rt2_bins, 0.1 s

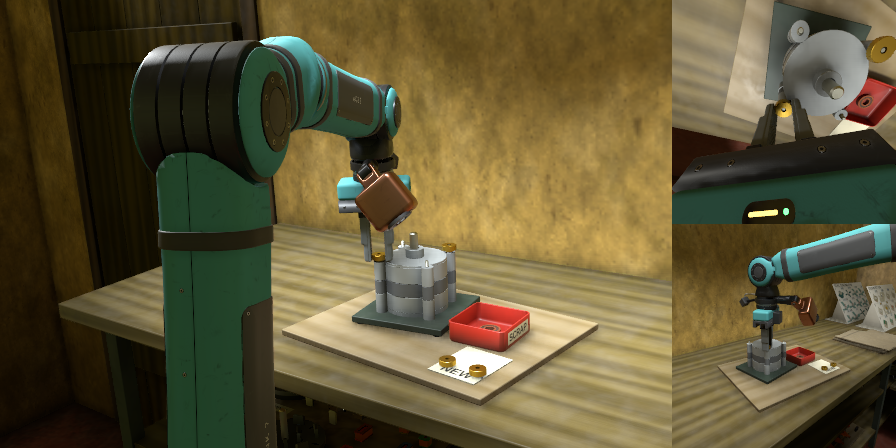R 677 179 125, 0 0 -100, 42 -91 1, 22. Camera -375 -445 509, 80 54 -26, 54 -84 -7

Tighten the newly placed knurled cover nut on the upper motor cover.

0 128 128 128 128 128 128 255
